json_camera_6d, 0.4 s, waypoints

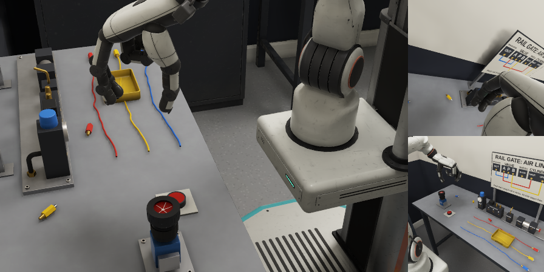R -108 -66 977, -1 82 58, -94 -21 28, 73, tips 22 19 177, 33 113 178, 9 112 178, -14 57 94, -30 55 85. Camera 786, 0 -81 -59
{"arm": {"position": [-0.108, -0.066, 0.977], "rotation": [-0.346, 0.539, -0.768, -0.938, -0.209, 0.276], "gripper": 0.073, "thumb": [0.022, 0.019, 0.177], "index": [0.033, 0.113, 0.178], "middle": [0.009, 0.112, 0.178], "ring": [-0.014, 0.057, 0.094], "little": [-0.030, 0.055, 0.085]}}

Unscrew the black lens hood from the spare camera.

{"arm": {"position": [-0.097, -0.024, 0.964], "rotation": [-0.611, 0.457, -0.646, -0.791, -0.358, 0.495], "gripper": 0.062, "thumb": [0.022, 0.025, 0.177], "index": [0.033, 0.107, 0.178], "middle": [0.009, 0.108, 0.178], "ring": [-0.014, 0.057, 0.093], "little": [-0.030, 0.055, 0.084]}}
